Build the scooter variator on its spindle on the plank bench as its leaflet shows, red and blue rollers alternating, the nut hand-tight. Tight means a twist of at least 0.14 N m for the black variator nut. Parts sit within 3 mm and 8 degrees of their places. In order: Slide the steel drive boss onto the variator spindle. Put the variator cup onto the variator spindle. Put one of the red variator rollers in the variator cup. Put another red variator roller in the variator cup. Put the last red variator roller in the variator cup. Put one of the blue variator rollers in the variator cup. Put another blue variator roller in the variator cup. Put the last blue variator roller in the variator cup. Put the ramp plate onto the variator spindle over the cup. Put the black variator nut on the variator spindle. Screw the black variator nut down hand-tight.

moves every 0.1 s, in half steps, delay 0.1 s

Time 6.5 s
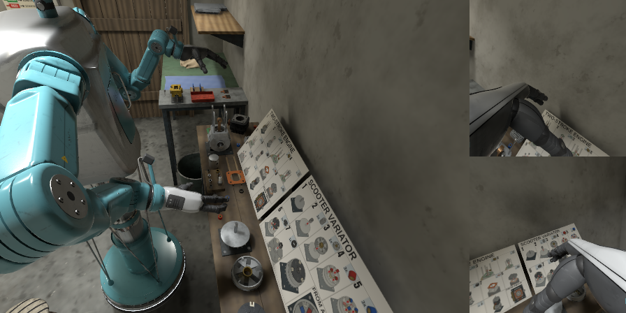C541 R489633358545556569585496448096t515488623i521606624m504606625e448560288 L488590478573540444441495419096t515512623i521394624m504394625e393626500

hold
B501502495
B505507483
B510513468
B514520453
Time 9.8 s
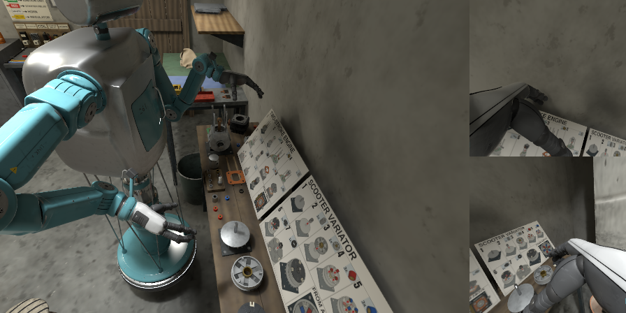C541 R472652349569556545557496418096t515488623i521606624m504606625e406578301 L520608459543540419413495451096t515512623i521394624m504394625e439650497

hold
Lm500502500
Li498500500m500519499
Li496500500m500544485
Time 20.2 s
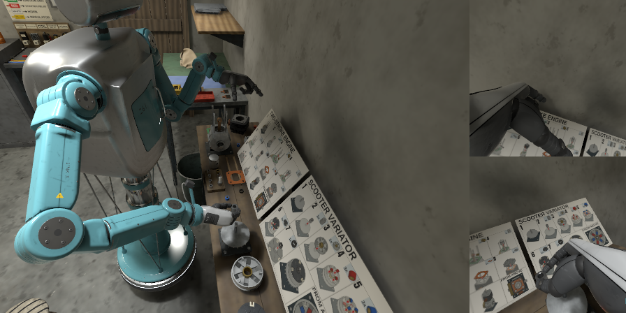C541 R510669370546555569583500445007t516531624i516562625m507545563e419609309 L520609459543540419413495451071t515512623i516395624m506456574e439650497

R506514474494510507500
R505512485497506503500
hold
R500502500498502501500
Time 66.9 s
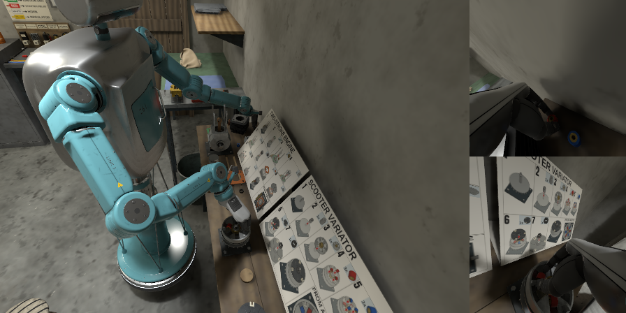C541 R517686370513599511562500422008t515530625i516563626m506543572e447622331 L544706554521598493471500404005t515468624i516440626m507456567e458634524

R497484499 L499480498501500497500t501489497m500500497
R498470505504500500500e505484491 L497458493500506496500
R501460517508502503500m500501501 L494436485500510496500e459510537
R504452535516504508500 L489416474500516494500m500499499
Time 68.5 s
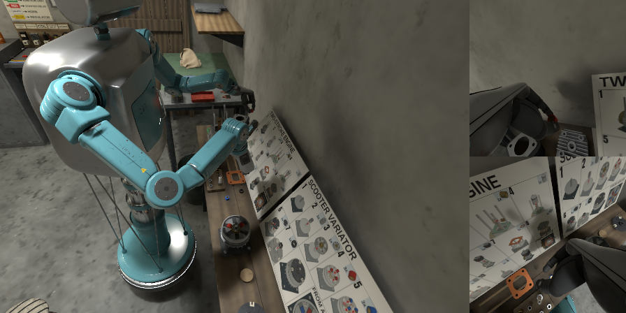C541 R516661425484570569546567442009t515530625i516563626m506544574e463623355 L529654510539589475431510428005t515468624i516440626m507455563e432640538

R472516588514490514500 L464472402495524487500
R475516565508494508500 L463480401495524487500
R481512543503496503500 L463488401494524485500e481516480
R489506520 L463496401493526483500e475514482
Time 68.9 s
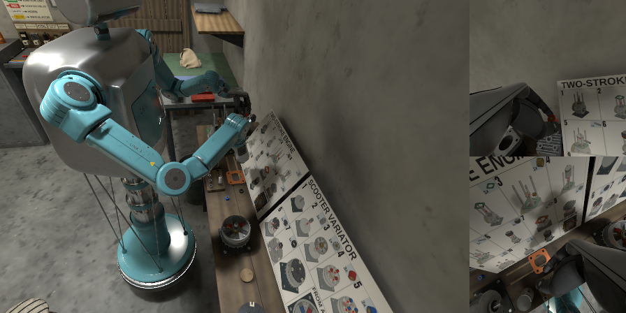C541 R510664442474563573544576451009t515530625i516563626m506544574e464626365 L521648487543583464420516442005t516468624i516440626m507455563e429644533

L461506401491528484500e469516483
L463516405490528482500e460516482
R500500500 L462528410492528480500e455514486
L466542419492530480500
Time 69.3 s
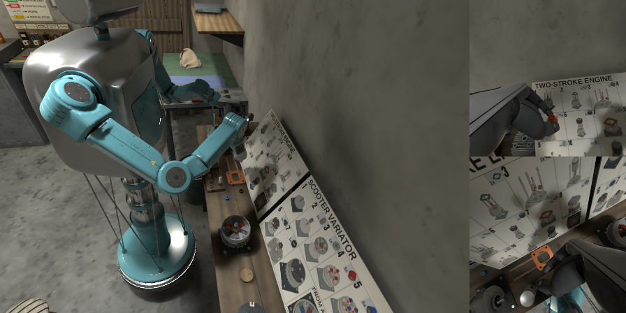C541 R509664443474562573544576451009t515530625i516563626m506544574e464626365 L514650469544576453414523455005t516468624i516440626m507455563e421647529

L469554431490530480500
L476560447490526480500
L480560463491522484500
L486554478493516488500
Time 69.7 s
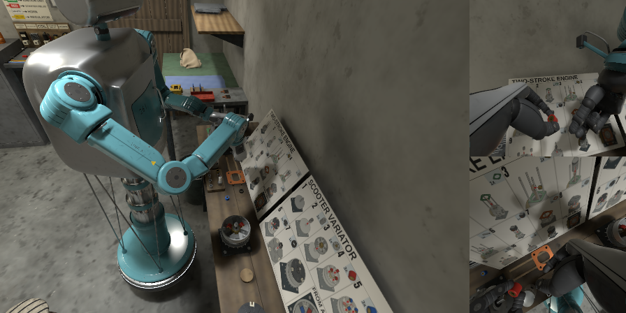C541 R509664443474562573544576451009t515530625i516563626m506544574e464626365 L508660455544566440410533471005t516468624i516440626m507455563e412648527

L491546489496512491500
L496534495498508494500
L497520497
L497510499499502498500
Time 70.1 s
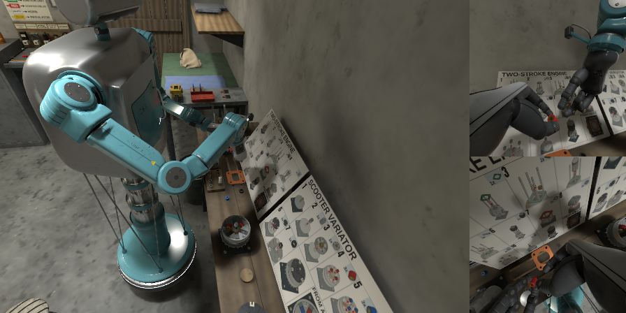C541 R509664443474563573544576451009t515530625i516563626m506544574e464626365 L506668452543562434410537477005t516468624i516440626m507455563e409648526

hold
Lt501492498i501508498
Lt501495499i501505499m500500501
Lm500500502
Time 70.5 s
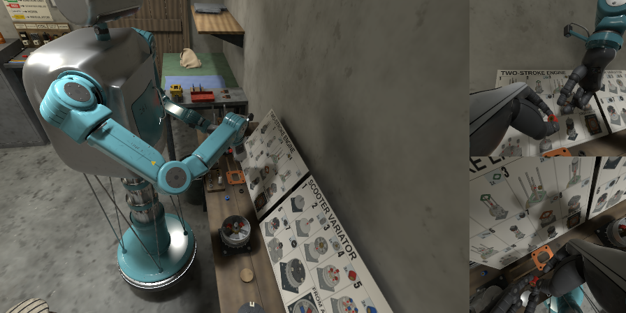C541 R509664443474563573544576451009t515530625i516563626m506544574e464626365 L506669452543562434410538477005t516468624i515440626m507455563e408648526

Li501506498m500501503
hold
hold
R500504504t499496500i499505500
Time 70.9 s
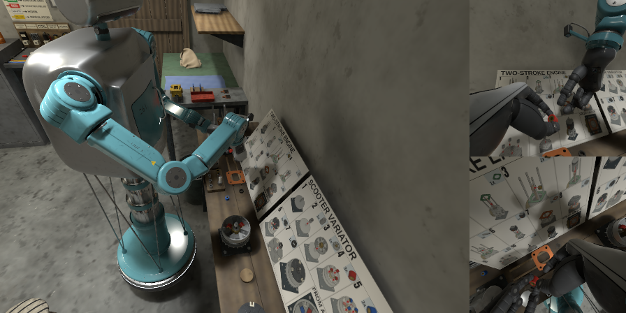C541 R509664443474563573544576451009t515530625i516563626m506544574e464626365 L506669452543562434410538477005t516469625i516440626m507456566e408648526

R498508510
R494512518t500496500
R491514521
R492514518
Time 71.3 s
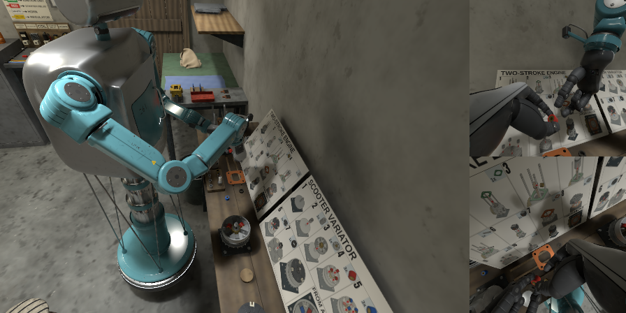C541 R509666446474562573544576451015t515526625i515568626m506544575e463627367 L506669452543562434410538477005t516469625i516440626m507456566e408648526

R494512516
R496510510
R497508508
hold
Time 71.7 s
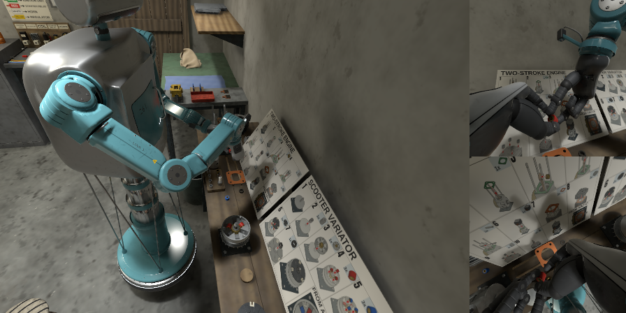C541 R507669449474563573544576451016t515525625i515568626m506544575e463628369 L506669452543562434410538477005t516469625i516440626m507456566e408648526

hold
hold
Rt500508500i500494500
hold
Ri501494500
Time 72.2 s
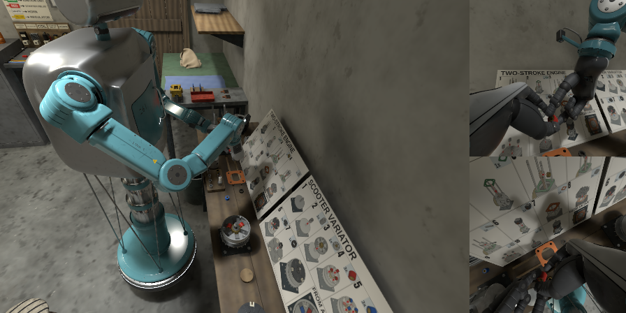C541 R507669449474563573544576451009t515530625i515564626m506544574e463628369 L506669452543562434410538477005t516469625i516440626m507456566e408648526

Rt500506500i501493500
Rt500505500i501494500
Rt500506500i501494500
Rt500504498i500496498
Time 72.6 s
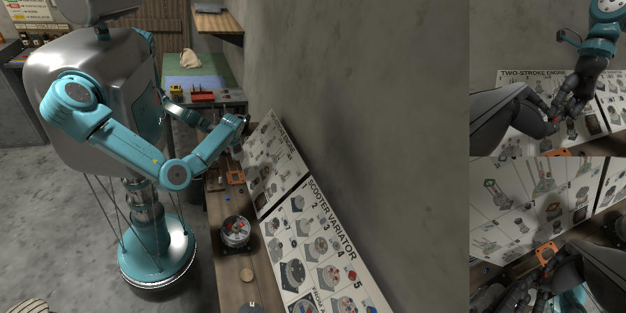C541 R507669449474563573544576451003t515534625i516560627m506544574e463628369 L506669452543562434410538477005t516469625i516440626m507456566e408648526

Rt501508497i501492497m500500498
Rt501511495i502488495m500500497
Ri502489496
Rt501512496i502488496m500500497
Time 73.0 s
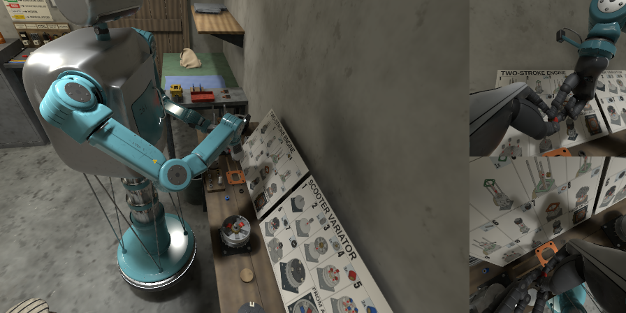C541 R507669449474563573544576451001t515535624i516559626m506544572e463628369 L506669452543562434410538477005t516469625i516440626m507456566e408648526

Rm500500497 Lt499494498m500500501
Rm500500497
hold
Rt501511497m500500497
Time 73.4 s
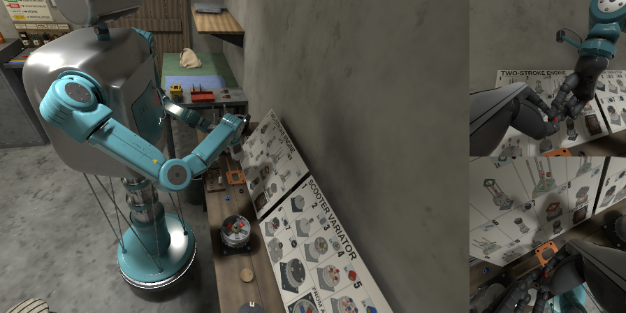C541 R507669449474563573544576451001t515535624i516559626m506544569e463628369 L506669452543562434410538477005t516469624i516440626m507456567e408648525

Lt500496499i501504499
Lt500499500i500501500
Rm500500497 Lt500501500i500499500
Lt500501500
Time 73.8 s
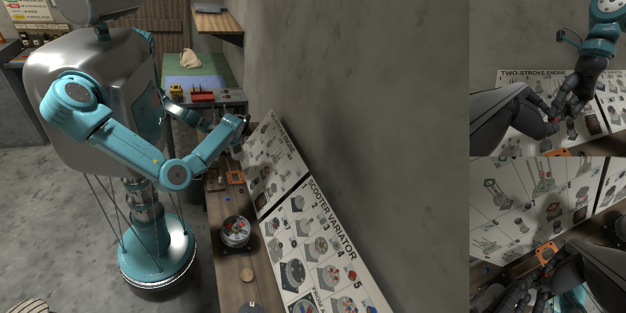C541 R507669449474563573544576451002t515535624i516559626m506544566e463628369 L506669452543562434410538477006t516469625i516439626m507456567e408648525

Lt500502500i500498500
Rm500501498 Lt500503500i500498500
Lt500506500i499493500m500500501
Lt500504500m500500502
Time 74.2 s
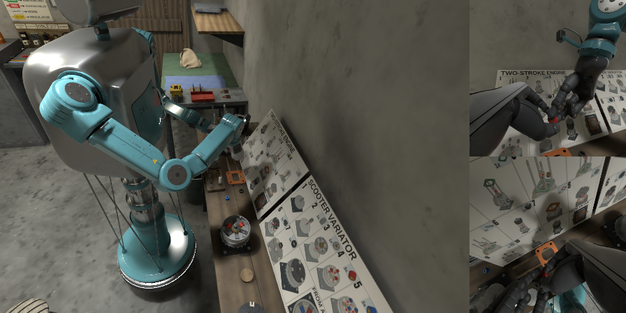C541 R507669449474563573544576451002t515535624i516559626m506545563e463628369 L506669452543562434410538477011t516473625i516436626m507456567e408648526

hold
Lm500500502
Li500500499m500500502
hold
Lm499500502
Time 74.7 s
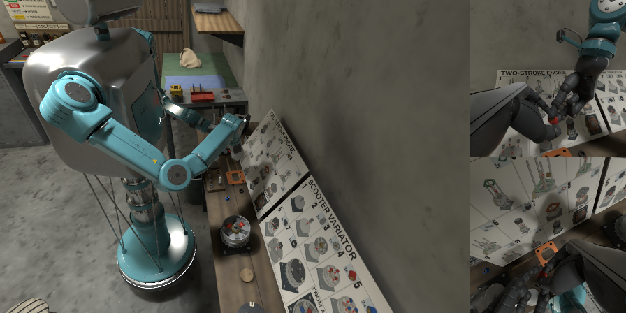C541 R507669449474563573544576451002t515535624i516559626m506545563e463628369 L506669452543562434410538477016t515475624i515432625m506456572e408648526

Lm499500502
Lm500500502
Lm500500502
Lm500500502
R500496496 L500494504m500500502
R502492490497498499500 L498484510499498503500
R501490482493492494500 L501464517496494506500
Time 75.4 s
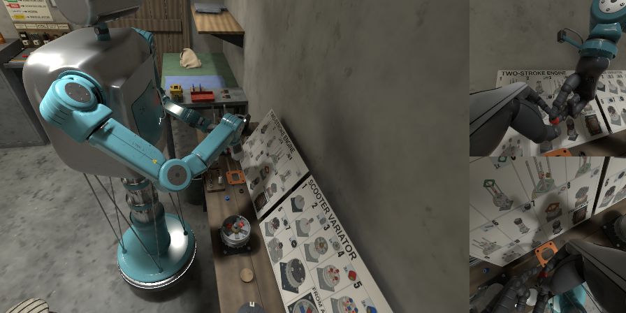C541 R508668447473564572545575451002t515535624i516559626m506545563e463628369 L506667454543562434410536476016t515475624i515431625m506457574e408648527

R499490477490486491500 L508444525493488509500e517488525
R495490467486480486500 L522430538490482513500e531488528
R493490457482476484500e509480464 L532428552490478517500e539488527
R494490444482472484500 L540440570491476519500e540482533
